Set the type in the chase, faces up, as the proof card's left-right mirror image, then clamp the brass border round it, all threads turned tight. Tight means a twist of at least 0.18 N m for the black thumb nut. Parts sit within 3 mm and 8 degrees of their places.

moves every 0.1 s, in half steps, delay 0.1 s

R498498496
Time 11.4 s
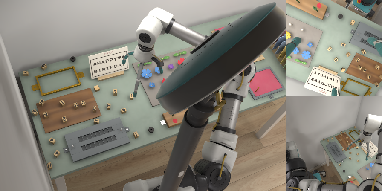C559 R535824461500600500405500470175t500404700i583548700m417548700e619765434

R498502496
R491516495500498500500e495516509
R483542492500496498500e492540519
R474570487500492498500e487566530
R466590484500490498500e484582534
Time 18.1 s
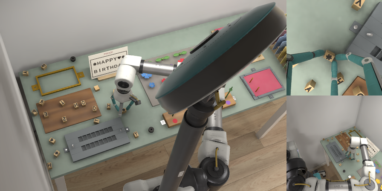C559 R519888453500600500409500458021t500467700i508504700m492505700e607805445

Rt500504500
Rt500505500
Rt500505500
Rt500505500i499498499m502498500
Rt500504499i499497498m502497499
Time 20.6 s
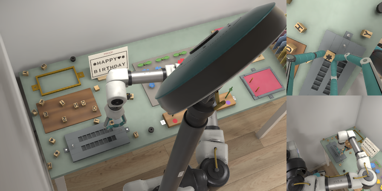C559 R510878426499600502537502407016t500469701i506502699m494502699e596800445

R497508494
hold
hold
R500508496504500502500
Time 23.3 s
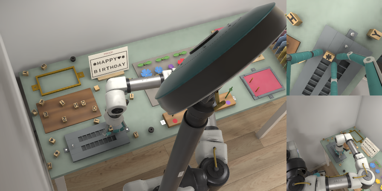C559 R509887425498600504540505408030t500462700i511506699m489506699e596804445

R492434533500516500500
R487434564498528498500
R482450593496540498500
R480472611494546499500
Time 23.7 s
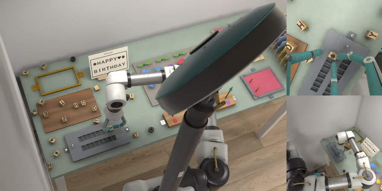C559 R508877432499600504530504405030t500462700i511506699m489506699e596799445

R478492615494546499500
R480506609496540498500
R485522582498530498500
R490532551500520500500
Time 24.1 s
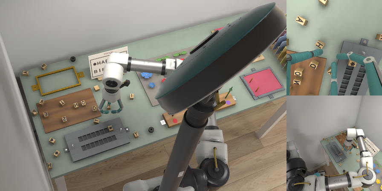C559 R505876450500600500506500400030t500462700i511506699m489506699e594801445

R495528525
hold
hold
hold
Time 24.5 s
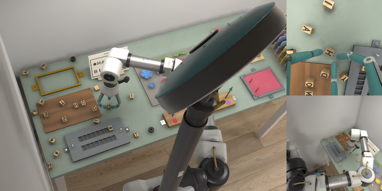C559 R505880455500600500500500400030t500462700i511506699m489506699e593803445

hold
R498512498
R498526500
R498536500500498500500
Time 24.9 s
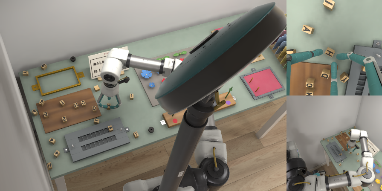C559 R505882455500600500500500400030t500462700i511506699m489506699e593804445

R498534498e498512500
R500528496
R500518496
R500510498
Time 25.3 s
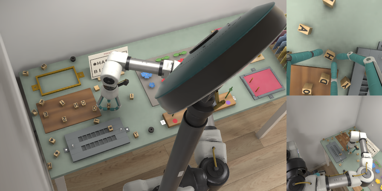C559 R504887455500600500501500400030t500462700i511506699m489506699e593805445

R500504498
hold
hold
Rt500505500i497499501m503499501
Rt500503501
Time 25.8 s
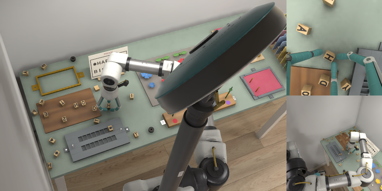C559 R505888455500600500501500400028t500463700i511506699m489506699e593806445

Rt500503501
Rt500504501i496498500m504498500
Rt500505500
Rt500506500
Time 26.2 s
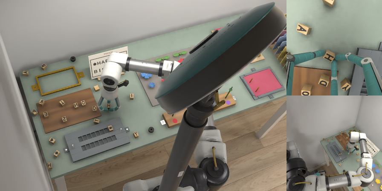C559 R505888455500600500501500400018t500468701i506504700m494504700e593806445

Rt500506499
Rt500507499i499498499m501498499
hold
Rt500505499i499497499m501496499
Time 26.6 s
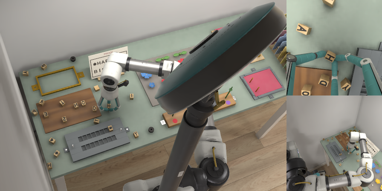C559 R505888455500600500501500400017t500471701i506505700m494505700e593806445

Ri499496499m501495499
Ri499495498m502494498
Ri498494498
hold
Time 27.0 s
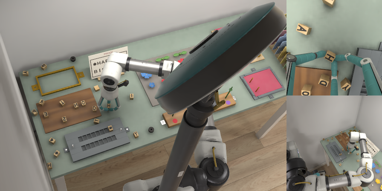C559 R505888455500600500501500400016t500470701i506503699m494503699e593806445

R498484496
R499458494502496500500
R499438472502488500500
R499430438502474500500
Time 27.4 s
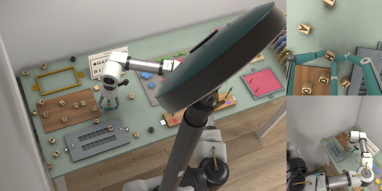C559 R505883454500600501503501400016t500470701i506503699m494503699e593803445

R499444400502462500500
R501462377502454500500
R502484369502454500500
R502498375500458500500
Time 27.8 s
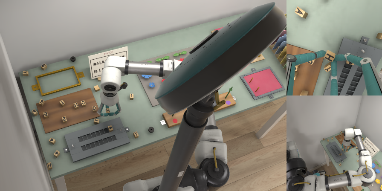C559 R504876437499600502525502403016t500470701i506503699m494503699e593799445

R501510397500468500500
R499522432
R498526464500490498500
hold
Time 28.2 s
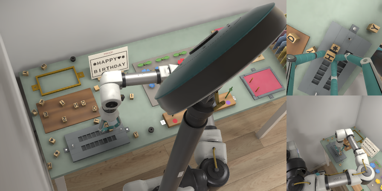C559 R504879424499600502539503408016t500470701i506503699m494503699e590800445

hold
hold
hold
R502508496500502502500
R502516496500504504500
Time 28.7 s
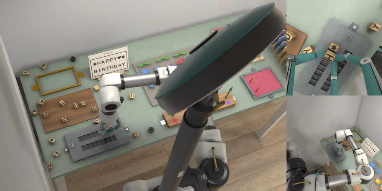C559 R504880424500600502539502408016t500470701i506503699m494503699e590801445

R502522496
R500520498
R498518498
R498516496
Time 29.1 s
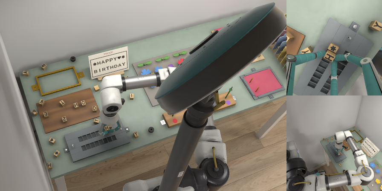C559 R505884423498600502538503407016t500470701i506503699m494503699e591803445

R500514496
R500512498
R500508498
hold
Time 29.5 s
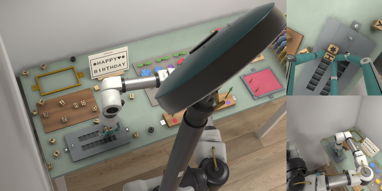C559 R505886423498600502538503407016t500470701i506503699m494503699e591805445

hold
hold
Rt500495500i503502500m498501500
Ri502501499
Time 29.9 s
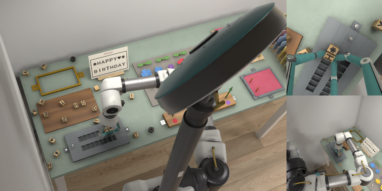C559 R505887423498600502538503407016t500469701i506503699m494503699e591805445

Rt500495500i502501499m498501499
Rt500496500i503502501m498502500
Rt500497499i503502501m496502500
Ri502502501m497502501
